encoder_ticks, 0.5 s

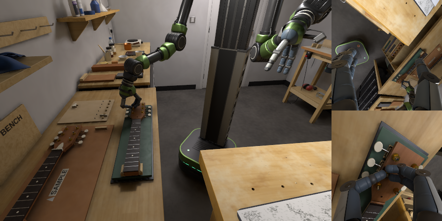R joints 6 19 66 -6 -54 -168, 615 -284 53, -14 4 -99, -95 27 14, 1, tips 0 -10 130, 12 6 131, -12 10 132. L joints 32 -4 141 40 -92 148, 440 324 348, 27 -9 -96, 91 -31 29, 126, tips 0 75 145, 12 -74 147, -12 -74 147. Torso joints 831. Base. Camera 1137 335 557, -67 -49 -56, -58 81 -2
2118,2270,2794,1977,1439,138,1,0,-10,130,12,6,131,-12,10,132,2412,2007,3652,2508,997,3737,126,0,75,145,12,-74,147,-12,-74,147,831,0,0,2048

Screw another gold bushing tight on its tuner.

2075,2316,2722,1692,1204,884,0,0,-4,126,12,5,129,-12,4,128,2412,2007,3652,2508,997,3737,126,0,75,145,12,-74,147,-12,-74,147,831,0,0,2048
